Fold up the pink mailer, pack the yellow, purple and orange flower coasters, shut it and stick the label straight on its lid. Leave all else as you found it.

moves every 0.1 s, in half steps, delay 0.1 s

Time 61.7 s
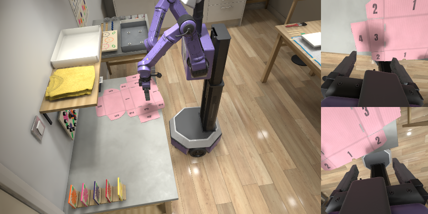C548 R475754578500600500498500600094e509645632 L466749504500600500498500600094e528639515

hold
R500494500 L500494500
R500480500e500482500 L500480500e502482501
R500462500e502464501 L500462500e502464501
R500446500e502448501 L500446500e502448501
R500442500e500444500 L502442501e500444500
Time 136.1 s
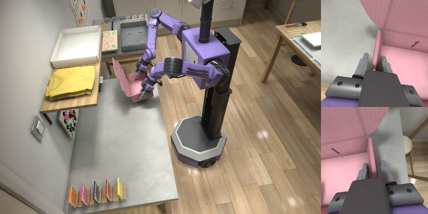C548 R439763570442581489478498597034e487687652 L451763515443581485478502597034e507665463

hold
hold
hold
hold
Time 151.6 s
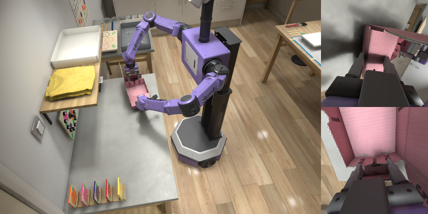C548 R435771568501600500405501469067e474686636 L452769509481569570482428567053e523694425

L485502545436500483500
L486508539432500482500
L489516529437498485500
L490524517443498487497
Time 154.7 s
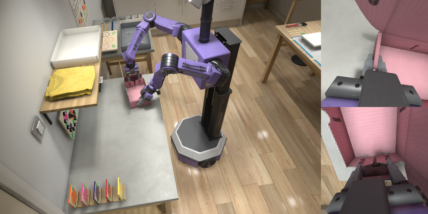C548 R436771568502600500405502470066e474686636 L445779511434573482474500597013e502670478

L490510499492502499500e494516497
L488514497488502499500e490526499
L490516497482502500500e490528503
L491520495480500502504e488532515
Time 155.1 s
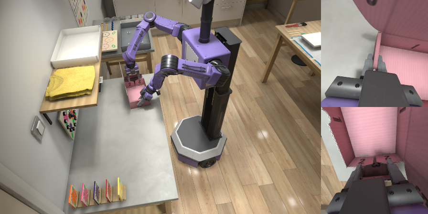C548 R436771568502600500405502470066e474686636 L445779511434573481476503597013e502671477

L491524495475500503500e488536519
L491528495477498503504e486544519
L490532497480498502500e486546515
L492530497484498502504e490536519
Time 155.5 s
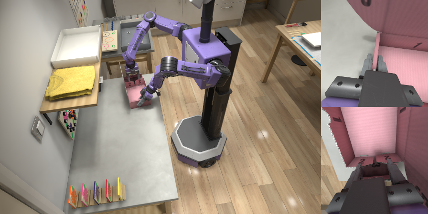C548 R436771568501600500405502470066e474686636 L445779511433570475477512597016e501674477

L492530499e492530519
L492528499492498501504
hold
hold
hold
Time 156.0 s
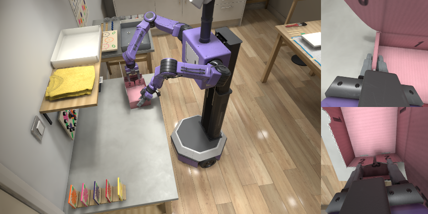C548 R436771568501600500405502470066e474686636 L444780510433569474478515596017e500676477

L492530499490496501510
L492532499486496498505e490536517
L492528497486496500500e489542511
L492530499488496501500e489542507
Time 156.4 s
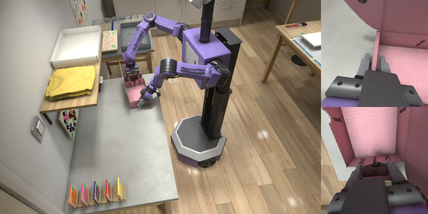C548 R436771568502600500405502470066e474686636 L445780510434570473478517596027e500677477

Le490538513
L490528499491494505500
L490528499493494507500
hold
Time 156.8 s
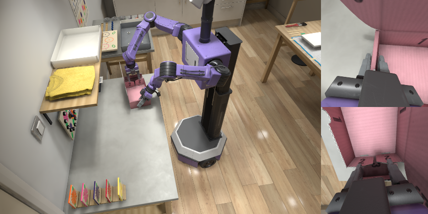C548 R436771568502600500405502470066e474686636 L445781510436571471479521596023e499679475

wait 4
L492522501499494506500
L492516501504494504500
L494512503506494503500
L494508503504494500500
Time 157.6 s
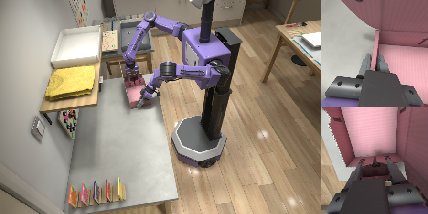C548 R436771568502600500405502470066e474686636 L445781510436572471478520596023e499679475

hold
L494508503500496502500
hold
L494508503
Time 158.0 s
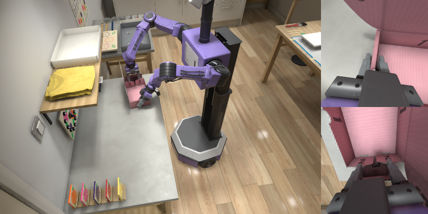C548 R436771568502600500405502470066e474686636 L445781511438573472477517596023e500679474

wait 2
R500508504500504500500
R500498500500508500500
R501488492500510500500
R502478480500508500500
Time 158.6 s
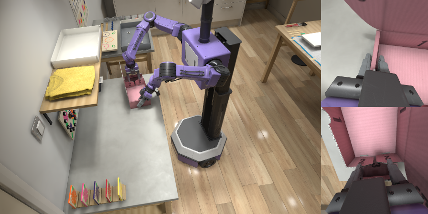C548 R436771568502600500404502471067e474686636 L444781511437573472476517596023e500679474

R504468466500506500500
R507460458500506500500
R506446462
R505436476498508498500e503474494
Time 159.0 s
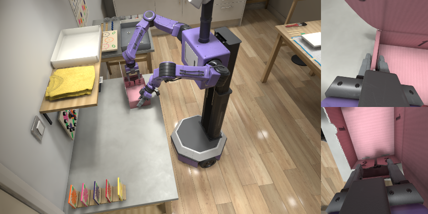C548 R437766564502600500403502475067e473683634 L444781511437573472476517596023e500679474

R506442519492528485500e521490531
R510462557481554470489
R507484577475574457500
R504498575469582450500
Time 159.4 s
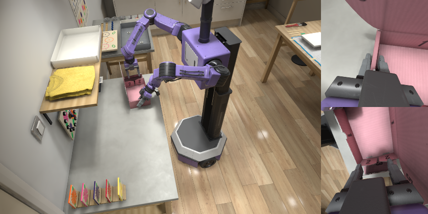C548 R438757564507600496401507488067e475681636 L444781511437573471476517596023e499679474

R497506560470584448500
R492510549470586448500
R489516541469586450500
R484520536469586450500
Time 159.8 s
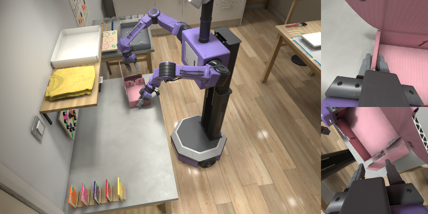C548 R439757575527592471411535529056e483685647 L444781511438573471476517596023e500679474

R480526534469586450500e532542536
R474532533469586450500e531542532
R468544535470588448500e527544527
R462552534471584452500
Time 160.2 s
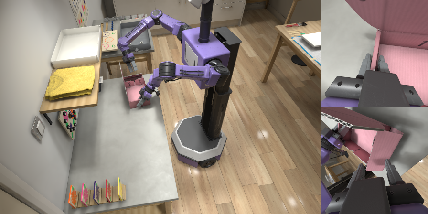C548 R436760581529576442446563556056e488691653 L444781511438573471476517596023e500679474

R469542527480560465500
R482526516
R493510505497512494500
hold
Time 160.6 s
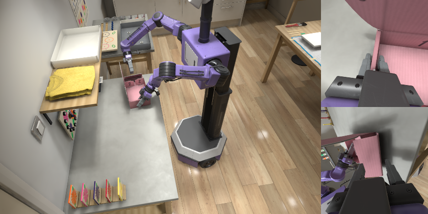C548 R431767586519562424484578560056e491696656 L444781511438573471476517596023e500679474

hold
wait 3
R500500498
hold
hold
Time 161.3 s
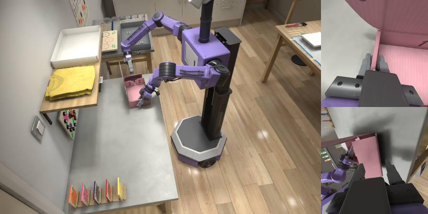C548 R431767586518562424486579560056e491696656 L444781511438573471476517596023e500679474

hold
R500508496486500496500
R503514488474500495500
R508526467471500493500
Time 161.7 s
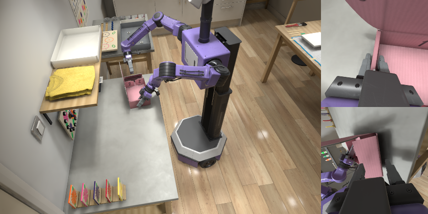C548 R431767585519559422486580558056e491696656 L444781511438573471476517596023e500679474

R512528447
R513518439502500500500
R512500445524500505500
R509486453541502511500
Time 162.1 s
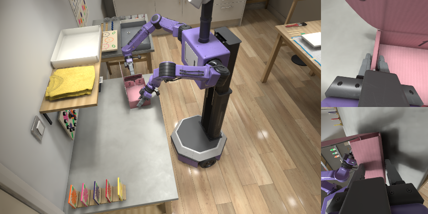C548 R433771578520552417488585551056e487699653 L444781511438573471476517596023e500679474

R509484457549502512497
R509488453557500515500
R510494449563500515500
R510500449569500516500e456424443
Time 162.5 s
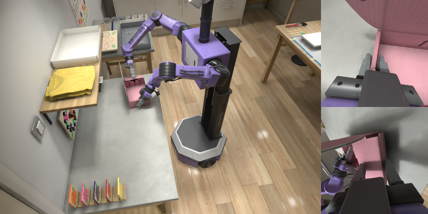C548 R435769570516574434483567572054e487693652 L444781511438573471476517596023e500679474

R509506457568500518500
R505516470563500515500
R500526482555500514496
R489530491546502519500
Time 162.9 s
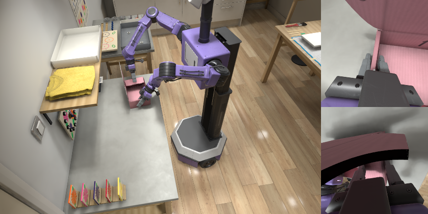C548 R437770564508594466478535591052e479680642 L444781511438573471476517596023e500679474

R478530496539502527494e471452420
R476526499536502534500e481448423
R478524501532504540493e487450422
R481524506519504546500e495452435
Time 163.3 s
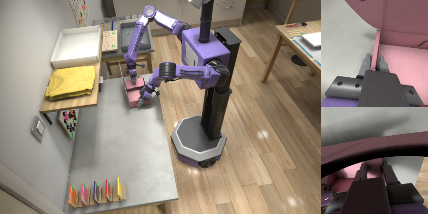C548 R434774563494599489476509597039e474671628 L444781511438573471476517596023e500679474

R485526508505504549490e503462458
R492526517492502549500e505484491
R498532520489500547491e503512527
R500532516487498547500
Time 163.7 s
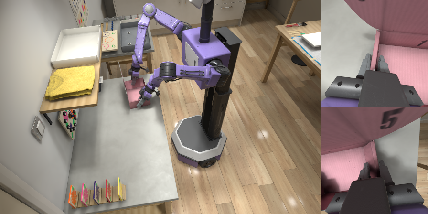C548 R432777565466594494477498597022e474664620 L444781511437572471476517595023e499679474

R499522508486500549500
R492508501484500551500
R484494498486500549500
R484490498490500537500
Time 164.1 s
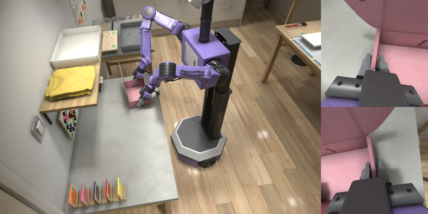C548 R432780566443581487476499597021e473672628 L444781511438573471476517596023e500679474

R488492501494502521488
hold
R496500500500500502500
hold
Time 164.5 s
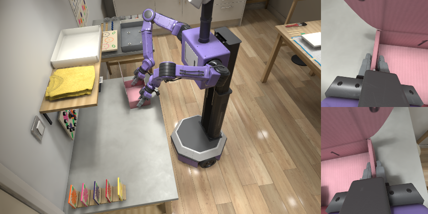C548 R431779566434573484477500597013e474678633 L444781511438573471476517596023e500679474

R496500500500500500495
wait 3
R494504501504500502500
R490510501508498503500
R490514501513498506500
R490518503517500508500
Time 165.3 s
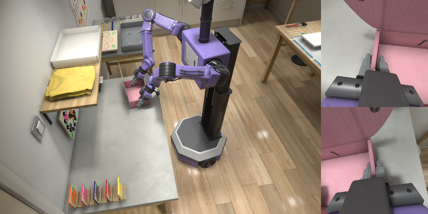C548 R430779566434573484476499597013e474678632 L444781511438573471476517595023e499679474

R492522503519500512500 L500508500
R490526503519500514504
R490528503517500512500
R492530501515502510504
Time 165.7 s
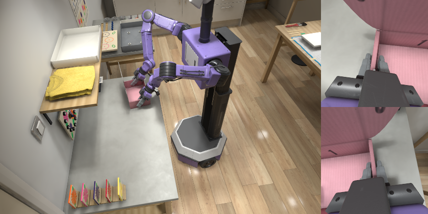C548 R430779566430571488474490596016e472679629 L444781511437572471476517595023e499679474

hold
R492528501507502507504
hold
hold
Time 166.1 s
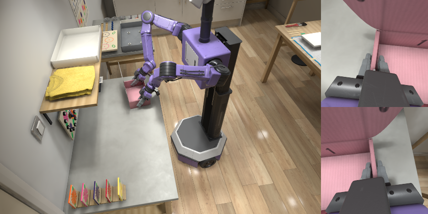C548 R429780567428569491474485595017e471679627 L444781511437572471476517595023e499680474

R492526501506504505500
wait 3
R492528501509504505510
R494532501511504505505
R492534501513504506500
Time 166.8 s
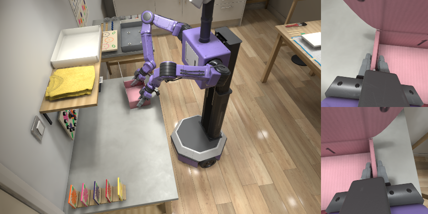C548 R429780567428569491474485595025e470679626 L444781511437572471476517595023e499680474

R492530501511504507500
hold
R492528499
hold
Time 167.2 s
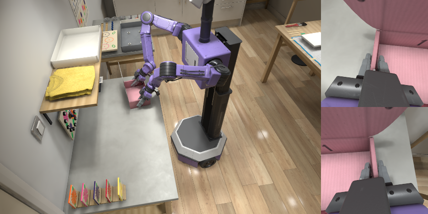C548 R430781567429570495473479594023e469679623 L444781511437572471476517595023e499680474

hold
R492524499498508504500 L496508502
R494518499494508499503 L494508503498500500503
R494510497490508497500 L493504505502500502500
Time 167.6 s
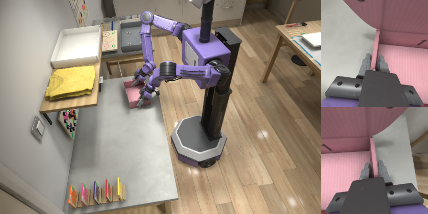C548 R430781567430572495473480594023e469678623 L444781511437572471476517595023e499680474

R494500495486506500504 L493500505508500503506
R494490495480504500500 L493492505517500506500
R494482497476504499500 L495486506521500506500
R498484498480502500500 L497484506519500506500
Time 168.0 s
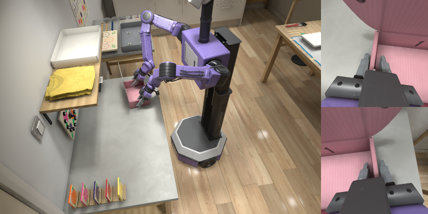C548 R429781566433573491475488596030e471678626 L443780511436573475475512596030e500679473

R502488500
hold
hold
hold
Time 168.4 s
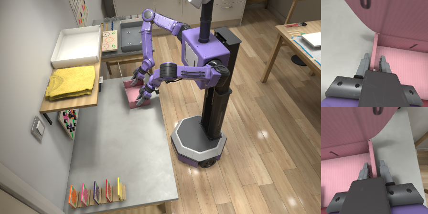C548 R429779566432572486475495597030e473678631 L443778512435573480475505597030e501677470

hold
R500500498 L502502498
R500490498500500500504 L502490498500500500504
R500472498 L500472498
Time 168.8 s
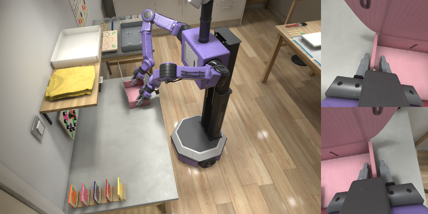C548 R429779566432572486475495597030e473678631 L443778512435573480475505597030e501677470

R506448501500500496500 L506448501502500496500e514466479
R518428504499500488500 L518430504507498491500e524450466
R530416505498500480500e551420526 L531418508512498483500e531442457
R536410506499498474500 L537412508514498479500e537438454
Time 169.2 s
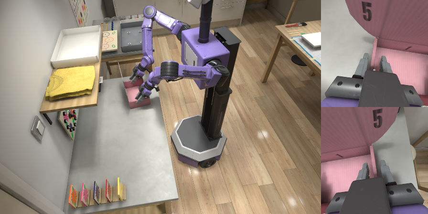C548 R430771566435575486475496597034e476673633 L444770512437575481475504597034e502673467

R532424504499498478500 L533424508512498481500e535448462
R520452502 L522452504
R510480501499500492500
hold
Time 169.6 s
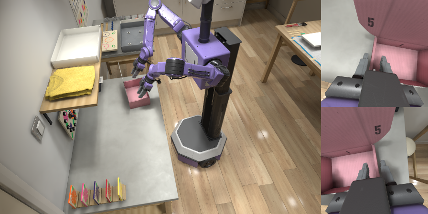C548 R435759567444581485474500597034e485662637 L450759513444582485474500597034e508664461

hold
R500500500 L500500500
hold
hold
